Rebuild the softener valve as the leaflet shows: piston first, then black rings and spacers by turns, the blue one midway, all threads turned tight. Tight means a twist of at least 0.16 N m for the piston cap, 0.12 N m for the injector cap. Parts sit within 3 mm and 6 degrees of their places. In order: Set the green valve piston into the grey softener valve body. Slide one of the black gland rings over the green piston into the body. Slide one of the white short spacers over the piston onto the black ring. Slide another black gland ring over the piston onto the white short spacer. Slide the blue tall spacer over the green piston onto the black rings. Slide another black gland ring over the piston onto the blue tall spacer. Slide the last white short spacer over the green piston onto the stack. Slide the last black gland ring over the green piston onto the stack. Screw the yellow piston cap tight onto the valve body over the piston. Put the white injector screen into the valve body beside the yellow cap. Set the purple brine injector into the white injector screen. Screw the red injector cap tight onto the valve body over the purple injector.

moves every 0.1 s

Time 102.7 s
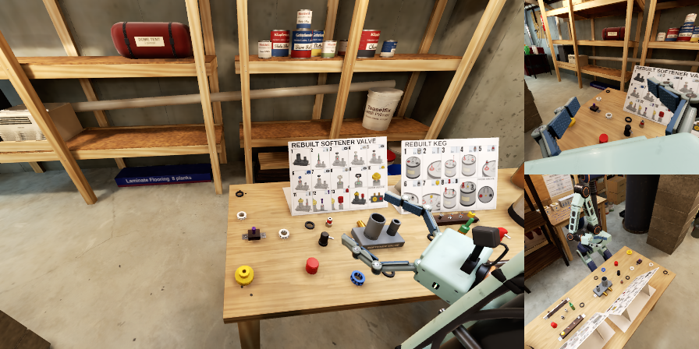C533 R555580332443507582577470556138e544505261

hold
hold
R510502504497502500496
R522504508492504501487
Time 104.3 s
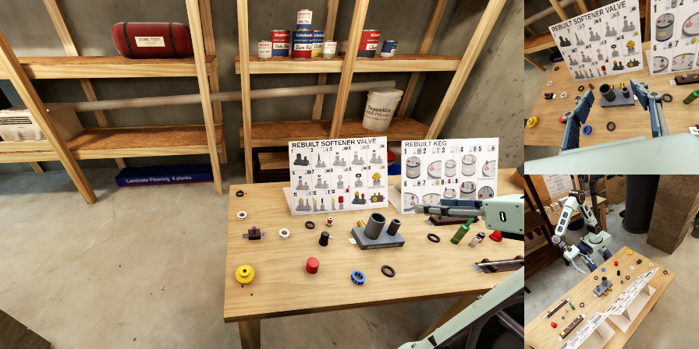C533 R616593354477561576597506525082e561510268

R548513516486514499500
R546514517486513500488
R547515516487514499500
R548516516489515498489
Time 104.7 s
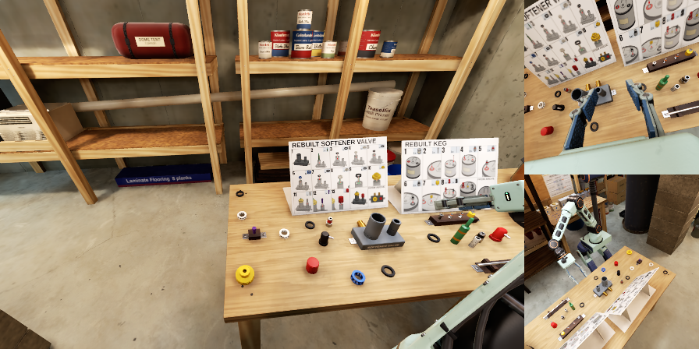C533 R637599361490576565599509504064e571516276

R547516516490516497500
R546517516489516497489
R545518516489516497500
R544517515490515497493
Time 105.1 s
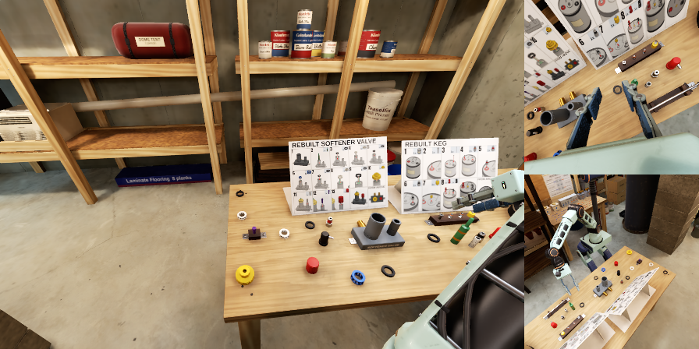C533 R657606368506585552598505479048e579525289

R536513512492512497500
R525510508494509497500
R513505504
R504502501
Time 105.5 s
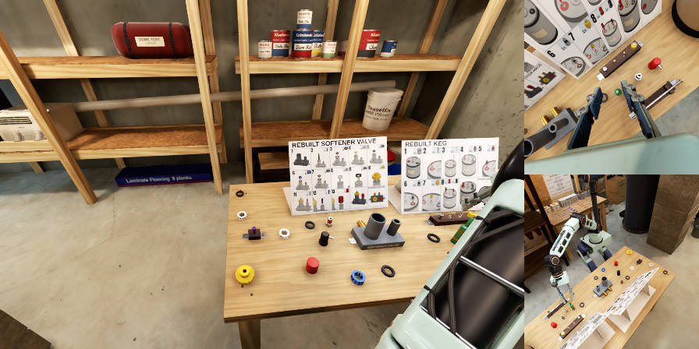C533 R669611372515589542594500467044e584533298

hold
hold
R502509497500500500488
R503518495500500500485
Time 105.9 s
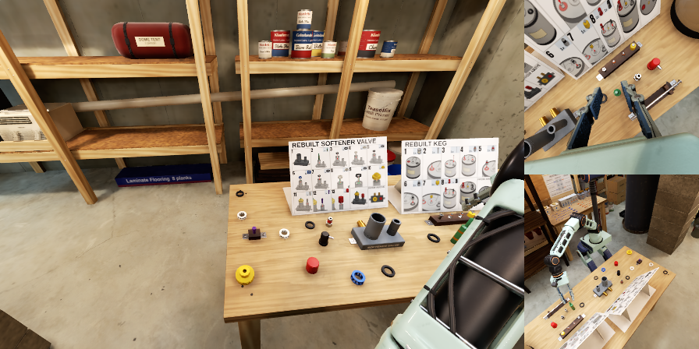C533 R669612371515589543594500467044e584534298

R503526496
R501527498
R501521499
R500513500
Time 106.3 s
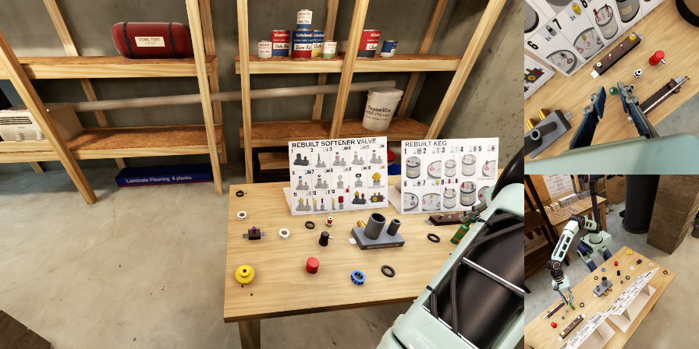C533 R670623370515589543594500467029e586536298

R499506500
hold
hold
R500500500500500500471
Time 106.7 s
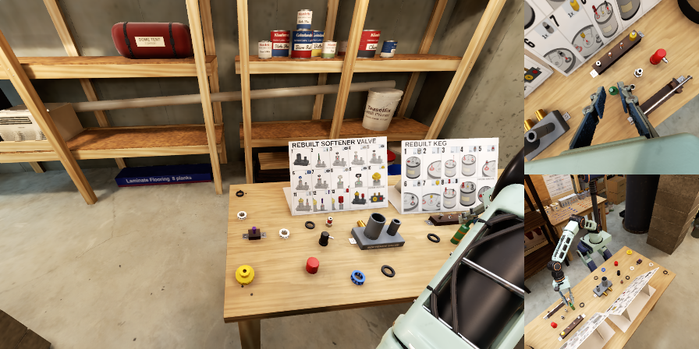C533 R670624370515589543594500467029e586536299

hold
hold
hold
hold
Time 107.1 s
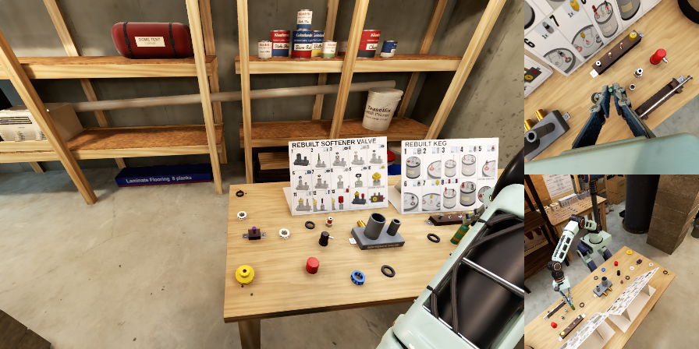C533 R670624370515589543594500467009e586536299

hold
hold
hold
R500498500e502498497
R500492500e502492497
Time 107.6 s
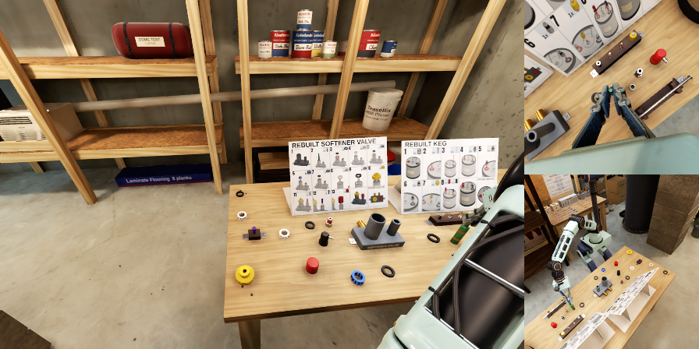C533 R670624370515589543594500467009e586536298

R500483500e501484499
R500477500e500480500
R500474500e499478500
R500477500e499479500
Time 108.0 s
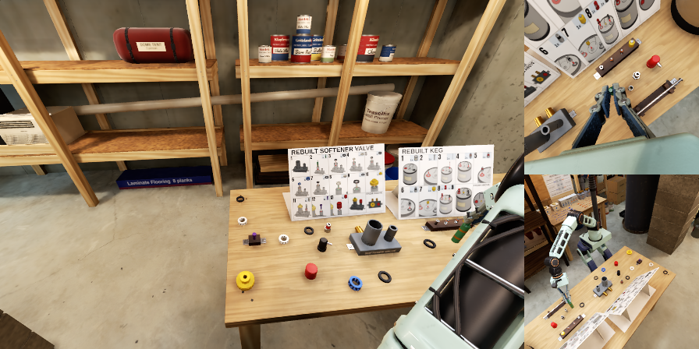C533 R670622370515589543594500467009e586537298

R500480500e500480500
R500481500e500480500
R500481500e500480500
R500486500e501482501
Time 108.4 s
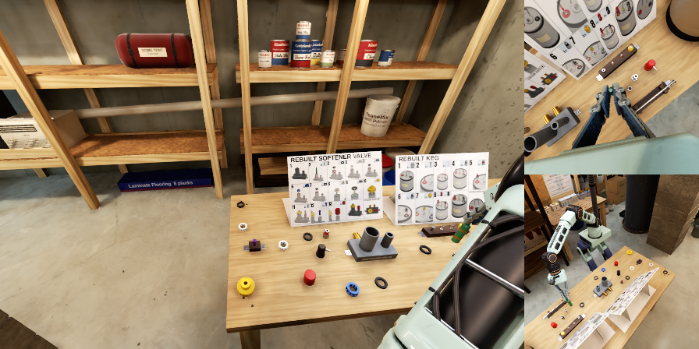C533 R670623370515589543594500467009e586537298

R500494500e502490501
hold
hold
hold
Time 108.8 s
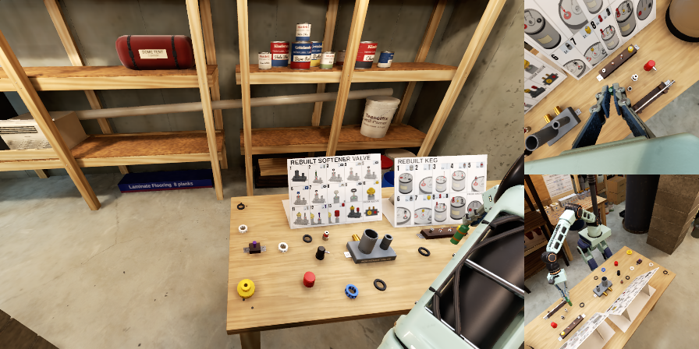C533 R670624370515589543594500467009e587536298

hold
R490495499500498500500
R478490497500495500500
R464485495499492500500
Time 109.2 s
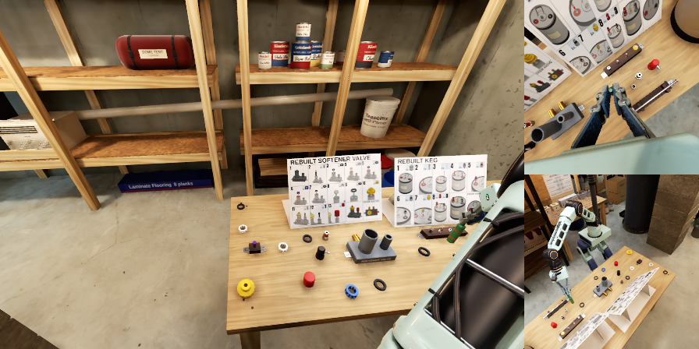C533 R663621369513589543596500471009e584532296

R455483494499490501500
R451483495499489501500
R449484494499488501500
R448487494499488501500
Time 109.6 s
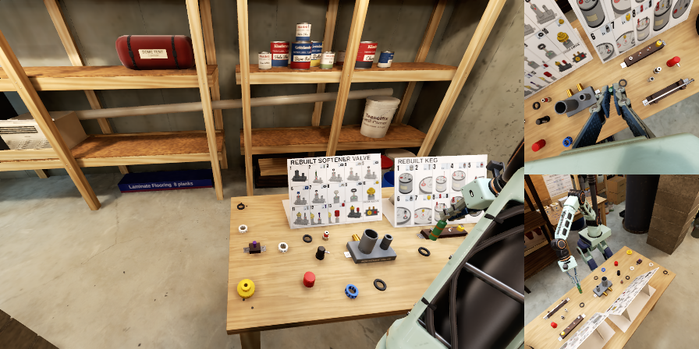C533 R642615367506589544599499487009e572521290

R447489494500488501500
R447491494500488501500
R450493494500488501500
R460496495500490501500
